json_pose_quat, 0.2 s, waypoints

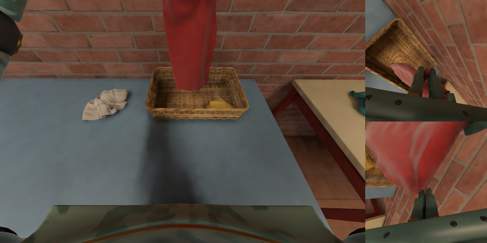R 607 -77 436, 70 0 -71, 56 62 55, 2. L 609 56 443, 53 -29 -80, 42 -72 55, 11. Base. Head 0 56. Camera 163 0 497, 56 0 -83, 0 -100 0
{"right": {"position": [0.607, -0.077, 0.436], "rotation": [0.340, 0.403, 0.834, 0.165], "gripper": 0.002}, "left": {"position": [0.609, 0.056, 0.443], "rotation": [0.232, 0.901, 0.292, 0.221], "gripper": 0.011}, "base": [0.000, 0.000, 0.000], "head": [0.001, 0.978]}

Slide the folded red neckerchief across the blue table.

{"right": {"position": [0.633, -0.079, 0.435], "rotation": [0.354, 0.400, 0.828, 0.172], "gripper": 0.001}, "left": {"position": [0.635, 0.056, 0.441], "rotation": [0.238, 0.896, 0.287, 0.240], "gripper": 0.006}}
